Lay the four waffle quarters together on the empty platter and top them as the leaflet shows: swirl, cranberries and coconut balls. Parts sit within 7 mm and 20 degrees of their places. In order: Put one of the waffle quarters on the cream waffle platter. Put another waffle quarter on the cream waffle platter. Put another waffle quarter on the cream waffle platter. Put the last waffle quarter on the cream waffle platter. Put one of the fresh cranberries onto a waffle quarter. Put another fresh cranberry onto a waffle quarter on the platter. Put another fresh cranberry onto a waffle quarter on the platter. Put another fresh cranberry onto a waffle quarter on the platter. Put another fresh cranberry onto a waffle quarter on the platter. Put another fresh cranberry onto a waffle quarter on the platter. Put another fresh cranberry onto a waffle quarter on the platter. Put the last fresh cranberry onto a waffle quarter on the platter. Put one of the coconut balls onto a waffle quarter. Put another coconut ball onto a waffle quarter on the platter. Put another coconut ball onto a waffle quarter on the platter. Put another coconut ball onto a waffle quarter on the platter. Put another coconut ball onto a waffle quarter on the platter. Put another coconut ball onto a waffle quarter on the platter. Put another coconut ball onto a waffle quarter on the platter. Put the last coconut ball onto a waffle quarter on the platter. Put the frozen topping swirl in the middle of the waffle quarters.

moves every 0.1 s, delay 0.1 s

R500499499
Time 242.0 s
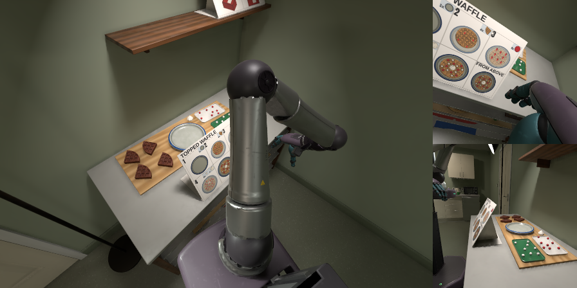C550 R572655364500600500452500588096t515488623i521606624m504606625r487607622l472604602e518553333

B502496505
B505487519
B511476538
B516466554
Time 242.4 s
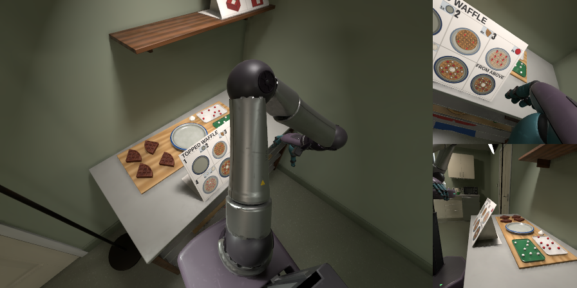C550 R572655365500600500452500588096t515488623i521606624m504606625r487607622l472604602e518553334

B520460562
B520459563
B518463558
B514471546
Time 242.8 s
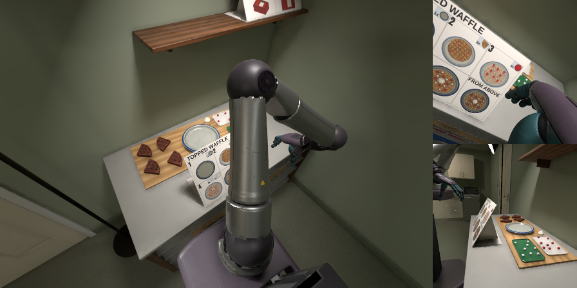C550 R572655364500600499452500588096t515488623i521606624m504606625r487607622l472604602e517553332

B508482529
hold
R499499496
hold
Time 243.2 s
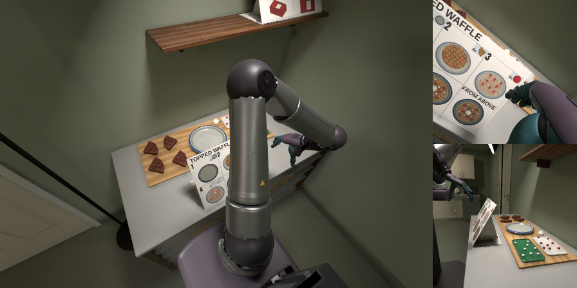C550 R572655364500600500452500588096t515488623i521606624m504606625r487607622l472604602e517553332

hold
hold
hold
hold
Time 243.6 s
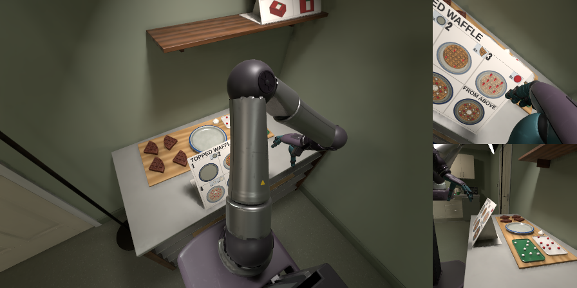C550 R572655364500600500452500588096t515488623i521606624m504606625r487607622l472604602e518553333

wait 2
R500499499
Re498503496
Re496506493
R500499499e495509490
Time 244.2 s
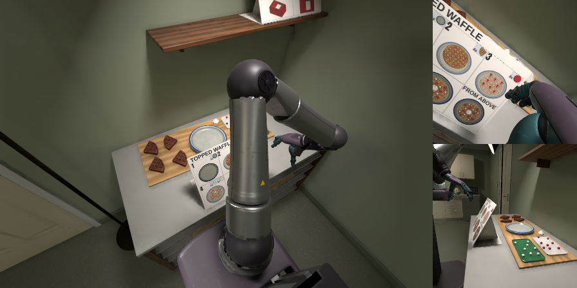C550 R572654364500600500452500588096t515488623i521606624m504606625r487607622l472604602e517553332

R500498499e494511488
Re493513487
Re493515486
Re493516485
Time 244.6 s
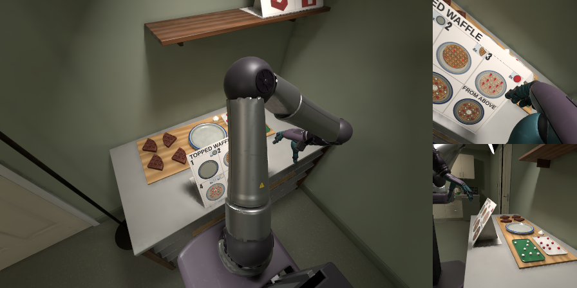C550 R572646364500600500452500588096t515488623i521606624m504606625r487607622l472604602e515549328

Re494516485
Re494516485
Re495516487
R500500499e495515489
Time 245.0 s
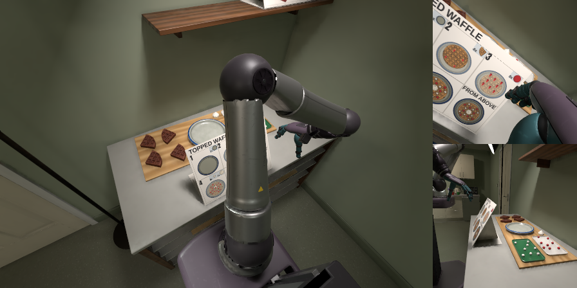C550 R572638364500600500452500588096t515488623i521606624m504606625r487607622l472604602e513546323

Re496513491
R500501499
Re499507495
hold
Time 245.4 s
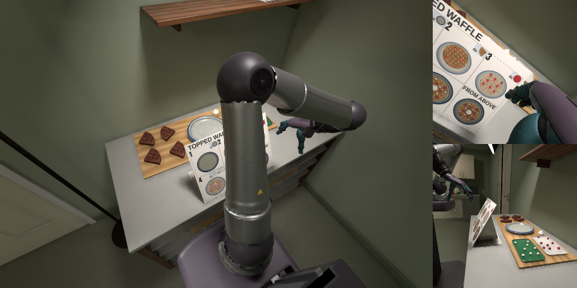C550 R572633364500600500452500588096t515488623i521606624m504606625r487607622l472604602e512545321

R500500499
hold
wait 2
Rm500497500
Ri498500500m500480498r500487501l500497502
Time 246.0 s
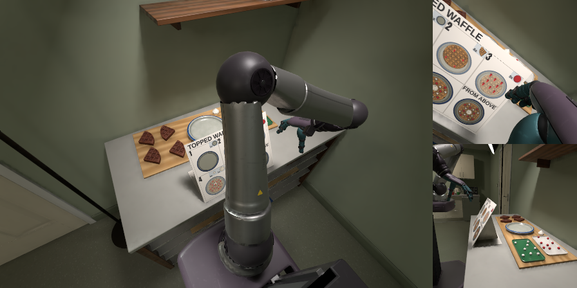C550 R572632364500600500452500588096t515488623i521606624m504606625r487607622l472604602e512544320

Ri496500500m501453483r500460494l502476507
Ri495500500m502444459r502439468l506444494
Rm502459454r503448451l507438465
Ri498500500m502483466r502474452l505460454
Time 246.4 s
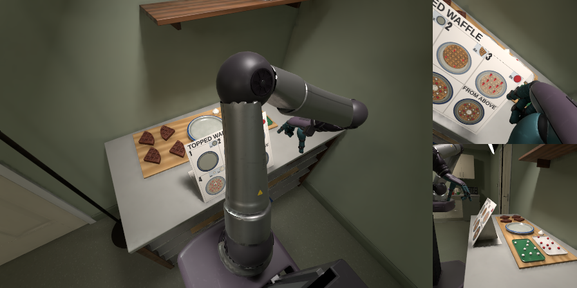C550 R572632364500600500452500588073t515488623i516605624m505547589r489546594l477550597e512544320

Rr501494473l502489463
Rr500500490l500500487
Rt500502501i499498501r500500497l500501494
R500494499t500511501i499489501
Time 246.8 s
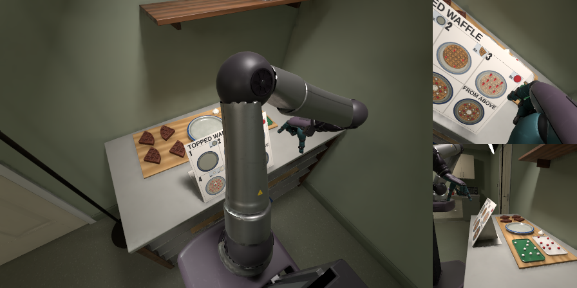C550 R572632364500600500452500588071t515488623i515605624m507543575r490540567l478538562e512544320

R500487499t500511501i500488501
R493480500t500513501i500488500
R484477501i500490500
R467480504500498500500i500494500
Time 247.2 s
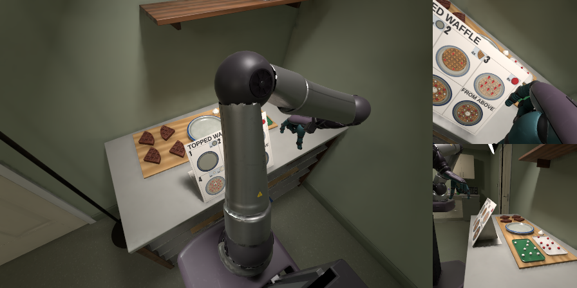C550 R570627365500600500452500588049t515503626i515590625m507543575r490540566l478539559e510542316

R451485508500495500500t500503498i500496500
R439492510500492501500t500497499i500497500
R432496511501489501500t500504500i500492500m500500498r500500499l501501499
R430499511501487501500t500501500i500499500m500500499r500501500l501500500
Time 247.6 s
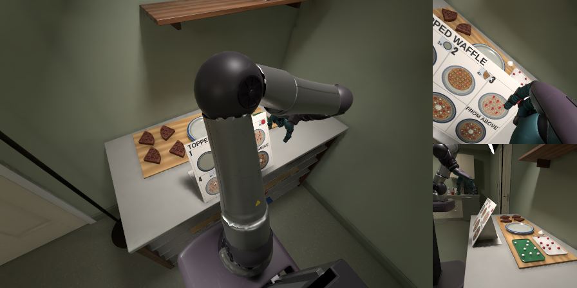C550 R553623368500600500445500584045t515503624i515583625m507543574r490540566l478539559e503538304

R429500511501486501500t500508500i500495500r500500499
R429500511501485501500t500503500i500504500r500500501
R429500512501485501500
R429499512501485501500
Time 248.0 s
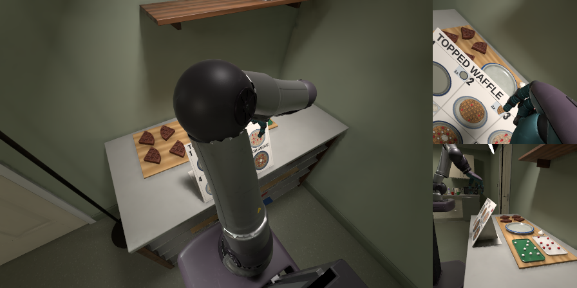C550 R529623372499600501432499573040t515509625i515583625m507543574r490540566l479539559e498536294

R429499512501486501500i500502500
R429499512501486501500
R429500511501485501500
R428500511501485502500
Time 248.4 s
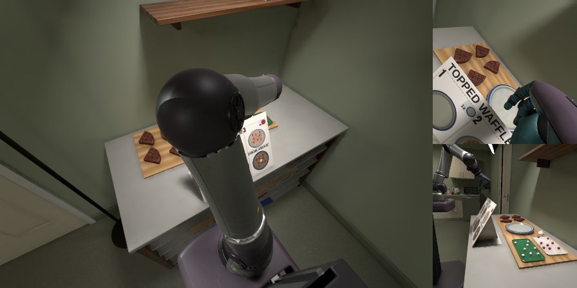C550 R505623377498600501421498561041t515508625i515585625m507543574r490540566l479539559e494537290

R429500511501485502500
R430500512501486502500
R433500511501486501500
R437502510501487501500
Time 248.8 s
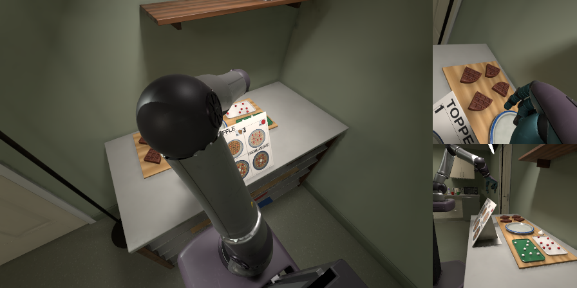C550 R482623381497600502412497547041t515508625i515585625m507543574r490540566l479539560e487539292

R441503509501487502500
R445506509500488502500
R449508508500489502500
R452511508500490501500
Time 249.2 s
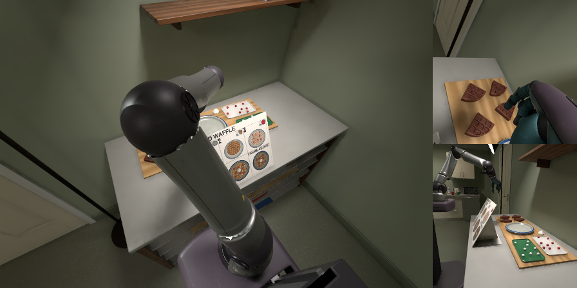C550 R462625384496600501406495534041t515508625i515585625m507543574r490540566l479539560e480544296

R454514507501490501500
R456517507501490501500
R457519507501490502500
R460522507500490502500
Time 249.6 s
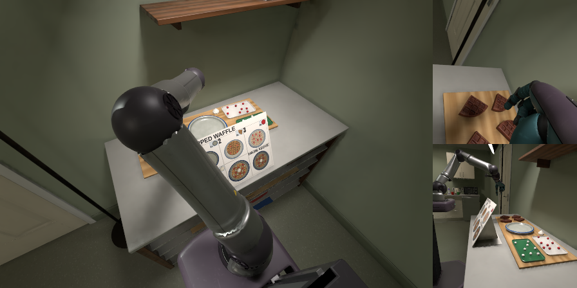C550 R447630387495600501403495523041t515508625i515585625m507543574r490540566l479539559e473549301

R462525507500490501500
R465529506500490501500
R466531505501491501500
R470534505501491501500
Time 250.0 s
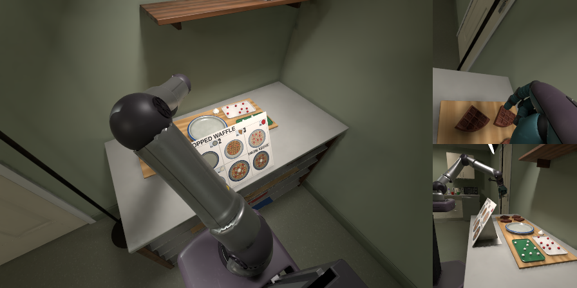C550 R434640389494600500401494511041t515508625i515585625m507543574r490540566l479539560e467557308

R472535505501491501500
R476538504500490501500
R479541504500490502500
R482545503500490502500
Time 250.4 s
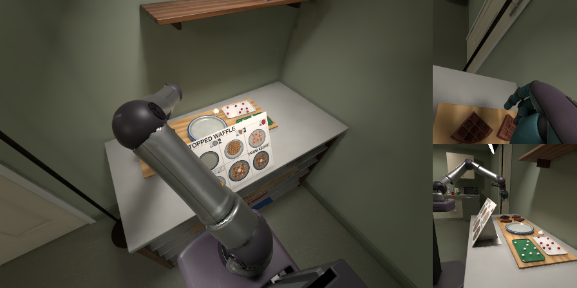C550 R425652391493600500400493500041t515508625i515585625m507543574r490540566l479539560e463565315

R485548503500490502500
R487551502500490501500
R489554502500490501500
R492555501500492501500
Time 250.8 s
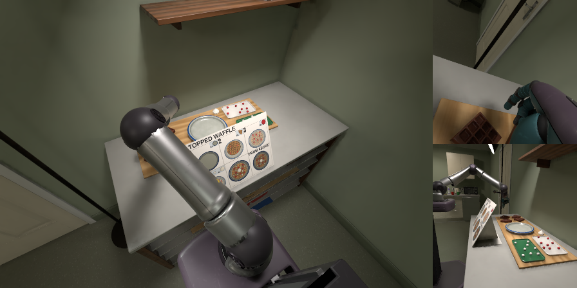C550 R420669392492600498401492489041t515508625i515585625m507543574r490540566l479539559e459577323

R495553501501494501500
R498544500
R500534499
R501520500
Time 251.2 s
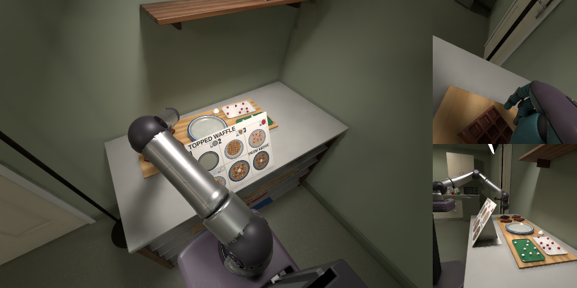C550 R418685392492600499402491483041t515508625i515585625m507543574r490540566l479539559e458587328

R501510500
hold
R501500499
hold
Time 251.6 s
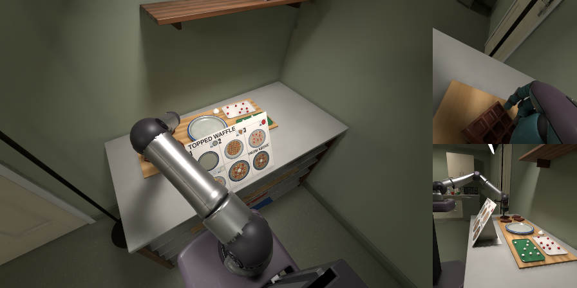C550 R418688392491600499402491483041t515508625i515585625m507543574r490540566l479539559e457588329

hold
hold
hold
R502499499
R502498499
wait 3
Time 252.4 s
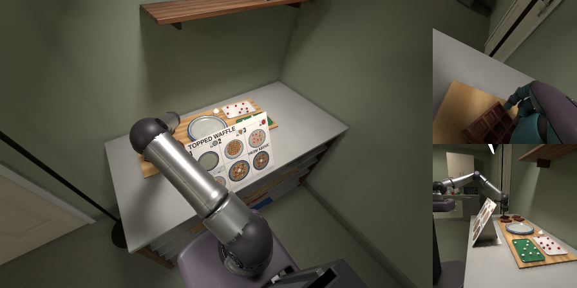C550 R419687392491600499402491483041t515508625i515585625m507543574r490540566l479539560e457588329

R501508499
R500516499
R500522499
R500520499
R501513499
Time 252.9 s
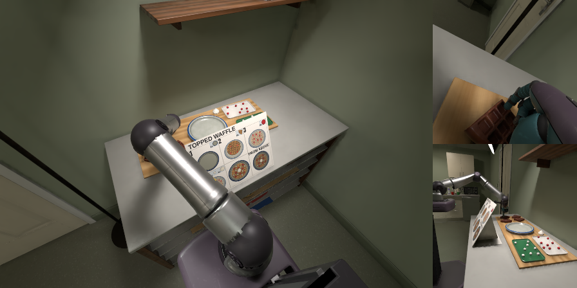C550 R418692392491600499402491483041t515508625i515585625m507543574r490540566l479539559e457592330

hold
hold
hold
Rt500510500i500490500
Rt500503500i500496500r500500499
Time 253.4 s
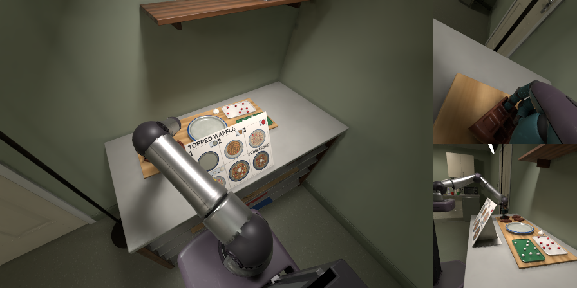C550 R418695392491600499402491483041t515509625i515585625m507543574r490540566l479539560e457593331

Rt500507500i501491500m500500497r500500497l500500498
Rl501500497
R502497500t500507499i501491499m500500497r500500497
R502491499m500500497r500500497l501501497
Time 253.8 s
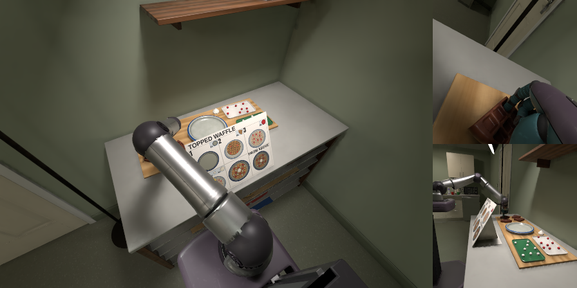C550 R418695392491600499402491483036t515512625i515582625m507543571r490540564l479539557e457592331

R504482501500502500500t500507499i500491499m500500497r500500497
R507473503500505500500t500509500m500500497r500500497l500500498
R513473507500511500500t501509500m500500497r500500497l500500498e501481491
R517477510500517500500m500500497l500500498
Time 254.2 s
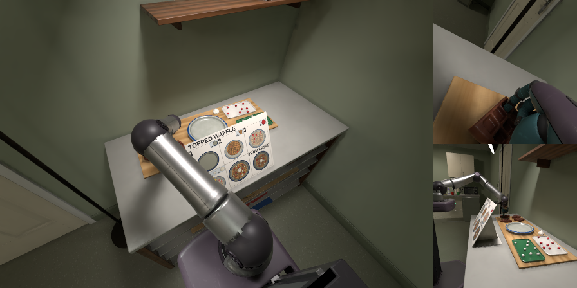C550 R419689392491600499401491487035t515512625i515581625m507544568r490540560l479539555e458587329

R520485511500521500500
R521489512500523500500m500501498r500501498l500501499
R521493511500524500500
R520495512500524500500
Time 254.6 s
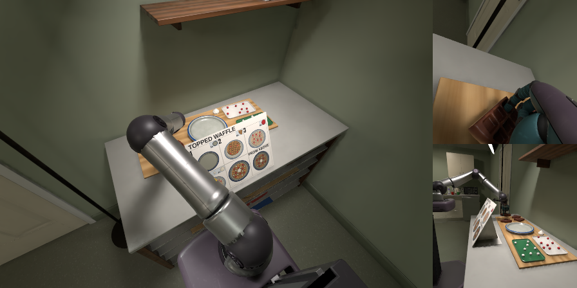C550 R425684396491600501401491510035t515512625i514581625m507544565r490540558l479540553e458582326

R520497512500524500500m500500499r500501499l500501499
R520498512500524500500
R521498512500524500500
R521498512500524500500r499502499
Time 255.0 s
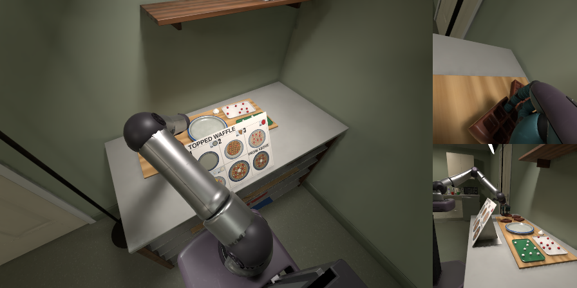C550 R431684400492600503407491537035t515512625i514581625m507544564r490541557l478541552e459578323

R521499512500524500500
R520499512500524500500
R520499512501524500500
R520499511501524500500e495499492
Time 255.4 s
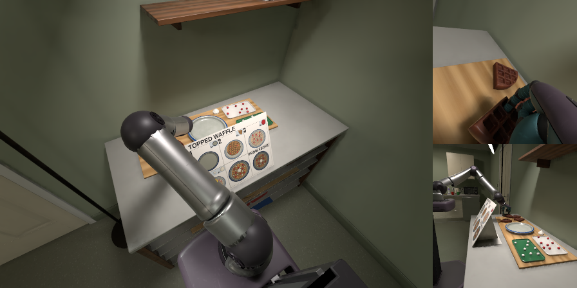C550 R438683404493600505421491561035t515512625i514581625m507544564r490543556l478541552e458576322

R520499512500524500500
R520499512500524500500
R520499512500524500500
R521499512500524500500
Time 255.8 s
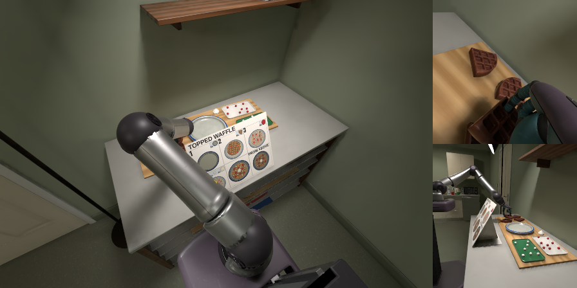C550 R444683409494600507441491580035t515512625i514581625m507544564r490543556l478541552e457576320

R521499512500524499500
R520499512501524499500
R520499512501524500500e502498501
R520500511500524500500e508495506
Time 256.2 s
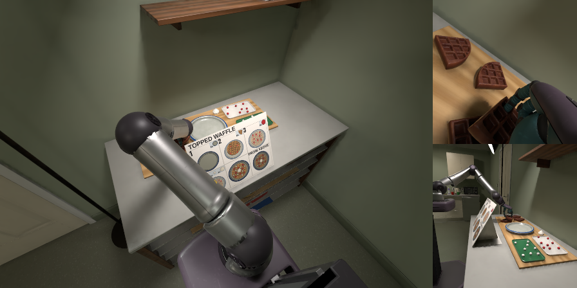C550 R451683413497600508465491593035t515512625i514581625m507544564r490543556l478541552e458575319

R521502511499524500500e528485519
R520500513500524500500e552475534
R520497514501524500500e561476539
R519494514502523500500e550485532
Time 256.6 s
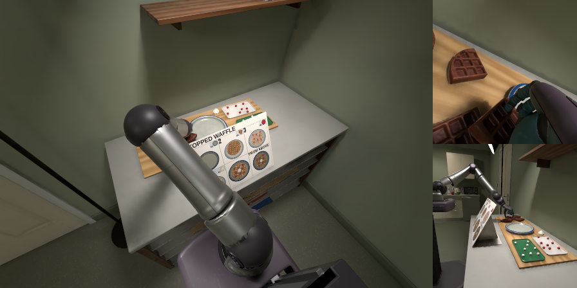C550 R458684417499600508492492599035t515512625i514581625m507544564r490543556l478541552e470569328

R520496512501523499500e531496522
R519498511500524499500
R520500511499524500500t499508499i501492500
R520501511499524500500
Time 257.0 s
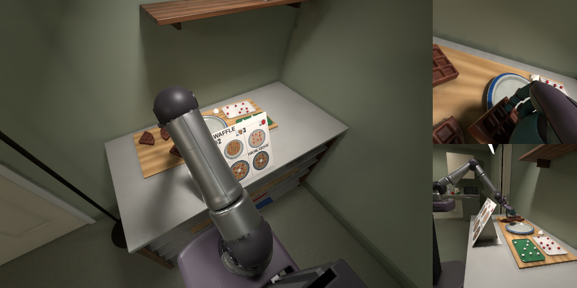C550 R463683421502600509519491598035t515512625i514581625m507544564r490543556l478541552e479568334

R521500512500524500500
R520500512500524500500
R521500513500524500500
R523501514500523500500
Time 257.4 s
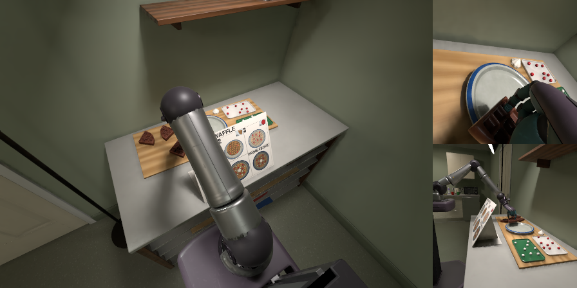C550 R470683425504600508545491589035t514513624i515581625m507544564r490543556l478541552e480572337

R523503514500520500500t502508499
R522505513500515500500
R517506510500509500500
hold
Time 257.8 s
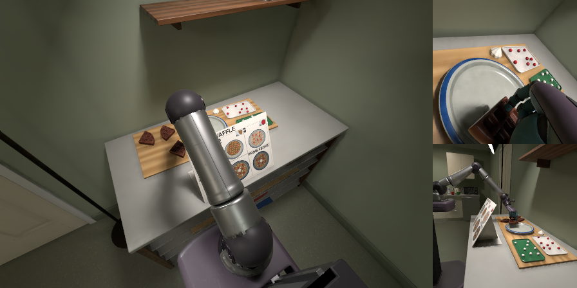C550 R477685430506600507563491577035t515513624i515581625m507544564r490543556l478541552e481576341

hold
hold
hold
R501506500
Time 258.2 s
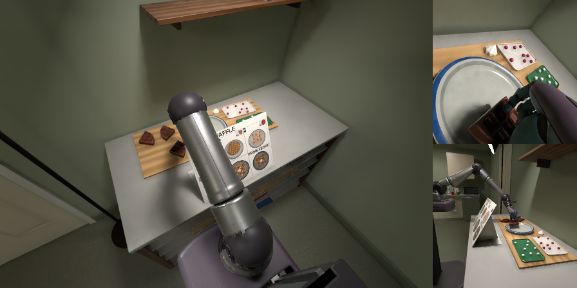C550 R479686431506600506565491575035t515513624i515581625m507544564r490543556l478541552e481577342

R500513501500501500500
R501516502
R501515502
R502512502
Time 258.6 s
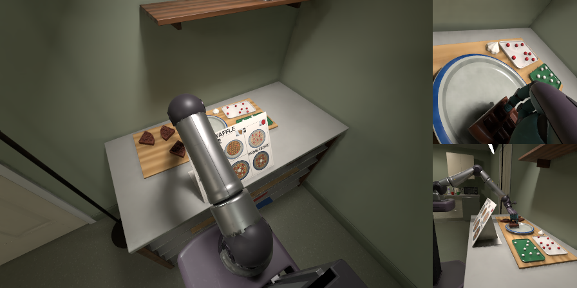C550 R479690432506600506566491575035t515513624i515581625m507544564r490543556l478541552e480581344

R502510501
R501507501
R501504501
hold
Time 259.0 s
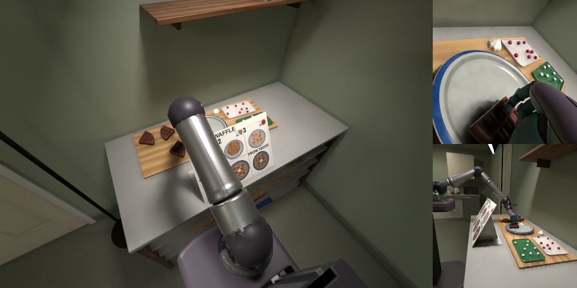C550 R479693432506600506566491575035t515513624i515581625m507544564r490543556l478541552e480583345

hold
R501500499
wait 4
R501501499
hold
hold
Rt500504500i500496500
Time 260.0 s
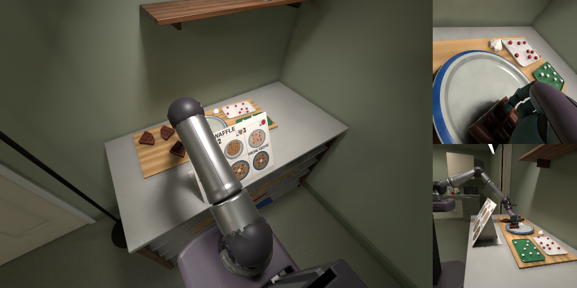C550 R479693433506600507566491575035t515512624i515581625m507544564r490543556l478541552e480583345

Rt500499500i500499500
Rt500498500i500502500
Rt500496500i500504500
Rt500494500i500506500m500499503r500499502l500500502
Rt500496500i500506500m500500506r500498504l500499504
Ri501505500m500499507r500499503l500499503
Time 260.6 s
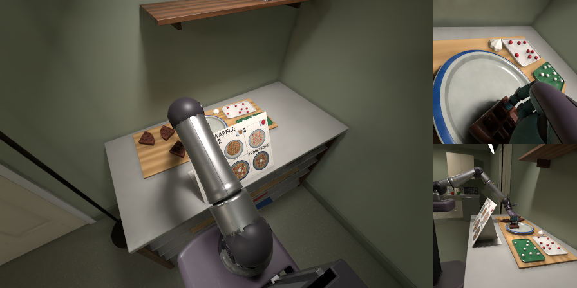C550 R479693432506600507566491575041t515509624i515587625m507544566r490542558l478541553e480583345

R500500498t499496500i500501500m500500506r500499507l501498504
R500496498i500499500m500500505l501499503
R500488498l501499504e505493499
R496482499t499495500l500500502
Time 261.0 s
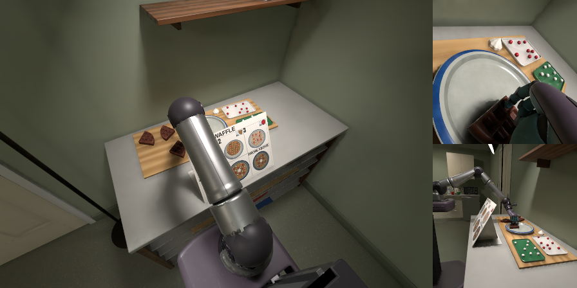C550 R479693432506600506566491575043t515508624i515588625m507544573r490541565l478539558e480583344

R489479499501499501500r500500501l500500502
R477481499502498502500t501500500
R462486499503496503500t500501500l501500501
R451491499504495504500t500502500
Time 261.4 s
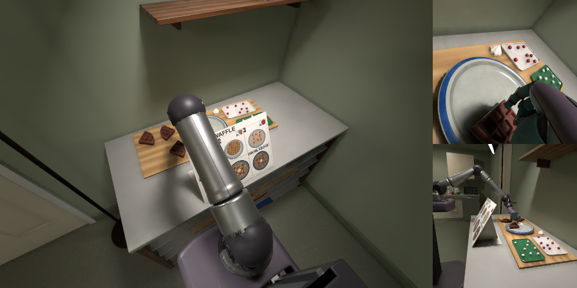C550 R473686432504600508564491576045t515505624i515587625m507544574r490541566l478539560e479579342

R443495499504494505500
R440498498504494506500t500501500
R439499498504493506500
R440500498504493506500e483515496
